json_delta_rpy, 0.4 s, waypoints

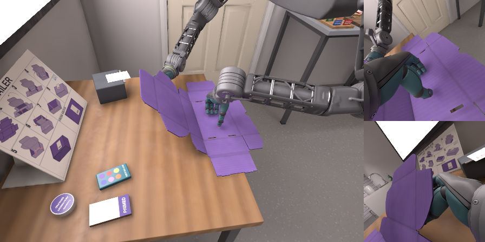R 580 53 790, 9 94 -32, 98 -3 19, 96, tips 15 -6 123, 21 105 124, 4 106 126, -13 107 121. L 410 184 751, 3 8 -100, 22 97 9, 53, tips 15 -13 124, 21 -81 125, 4 -81 126, -12 -81 122. Base. Camera 742 674 1275, -26 -67 -69, -94 34 2

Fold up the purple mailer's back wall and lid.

{"right": {"position": {"x": -4.4, "y": 2.0, "z": 1.9}, "rotation": {"roll": -0.1, "pitch": 0.3, "yaw": 0.0}, "thumb": {"thumb_x": 0.3, "thumb_y": -2.0, "thumb_z": -0.1}, "index": {"index_x": -0.1, "index_y": 0.1, "index_z": 0.0}, "middle": {"middle_x": 0.1, "middle_y": 0.1, "middle_z": -0.2}, "ring": {"ring_x": 0.1, "ring_y": -0.3, "ring_z": -0.2}}, "left": {"position": {"x": -5.1, "y": 2.9, "z": -10.8}, "rotation": {"roll": 1.7, "pitch": 0.4, "yaw": 0.4}, "grip": 0.56, "thumb": {"thumb_x": -0.3, "thumb_y": -0.6, "thumb_z": 0.0}, "index": {"index_x": 0.0, "index_y": 1.0, "index_z": 0.0}, "middle": {"middle_x": 0.0, "middle_y": -3.0, "middle_z": 2.0}, "ring": {"ring_x": 0.0, "ring_y": 0.1, "ring_z": 0.0}}, "base": {"forward": -0.2, "left": -0.1, "turn_left": 0.0}}
